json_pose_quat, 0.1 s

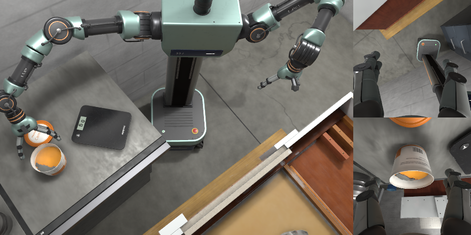R 512 -655 1081, 48 31 -82, -54 84 0, 126, tips 0 -77 144, 12 75 146, -12 76 146. L 315 325 1229, 0 0 -100, 0 -100 0, 126, tips 0 75 145, 12 -74 147, -12 -74 147. Camera 880 -197 2235, -39 8 -92, 4 100 7
{"right": {"position": [0.512, -0.655, 1.081], "rotation": [0.284, -0.269, 0.917, 0.083], "gripper": 0.126, "thumb": [0.000, -0.077, 0.144], "index": [0.012, 0.075, 0.146], "middle": [-0.012, 0.076, 0.146]}, "left": {"position": [0.315, 0.325, 1.229], "rotation": [0.000, -1.000, 0.000, 0.001], "gripper": 0.126, "thumb": [0.000, 0.075, 0.145], "index": [0.012, -0.074, 0.147], "middle": [-0.012, -0.074, 0.147]}}

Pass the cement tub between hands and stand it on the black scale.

{"right": {"position": [0.537, -0.640, 1.085], "rotation": [0.345, -0.247, 0.900, 0.094], "index": [0.012, 0.076, 0.146]}, "left": {"position": [0.314, 0.325, 1.229], "rotation": [0.000, -1.000, 0.000, 0.000]}}
